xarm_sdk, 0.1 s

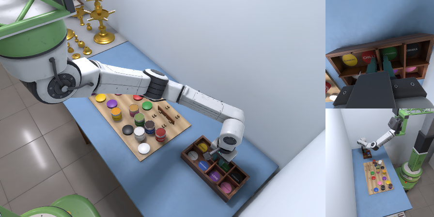R 752 -302 50, 0 0 -100, 3 -100 0, 22. Base. Camera 279 -462 935, 42 47 -78, 77 -64 3
arm.set_servo_cartesian([751.9, -302.1, 50.4, 180.0, -0.1, 1.6])
arm.set_gripper_position(199)
base.move(0.0, 0.0, 0.0)

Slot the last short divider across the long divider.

arm.set_servo_cartesian([751.6, -302.0, 62.5, 180.0, -0.2, 1.6])
base.move(0.1, 0.0, 0.0)
